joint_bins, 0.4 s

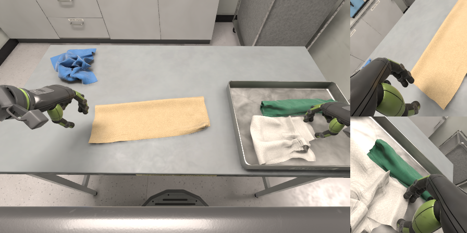R joints 110 109 -124 119 71 -41 8, 352 -451 843, 4 0 -100, 99 13 4, 40, tips 15 19 124, 24 74 125, 7 74 125, -10 40 66, -21 39 60. L joints 95 93 -100 141 66 -54 34, 345 282 916, 0 0 -100, -93 35 0, 35, tips 15 -22 124, 24 -72 126, 7 -72 125, -10 -40 66, -21 -39 60. Torso joints 373. Base. Head 0 58. Camera 88 -1 1327, 53 0 -85, 0 -100 0

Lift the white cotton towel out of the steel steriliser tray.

127 126 123 126 126 133 129 106 128 128 128 128 128 128 128 128 128 128 128 128 128 128 128 128 128 128 128 128 128 128 93 128 128 128 128 128 128 128 128 128 128 128 128 128 128 128 128 128 128 128 128 128
